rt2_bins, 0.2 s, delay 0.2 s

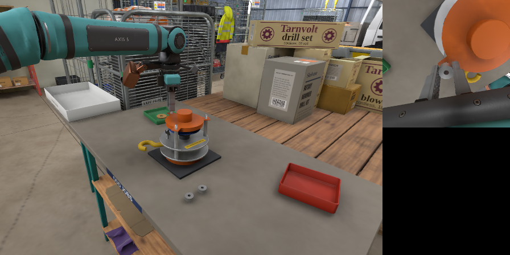R 714 81 175, 0 0 -100, -46 -89 0, 22. Base. Camera 260 -521 454, 61 66 -43, 74 -67 2

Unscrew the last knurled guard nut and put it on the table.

0 137 143 128 128 128 53 225 128 128 128
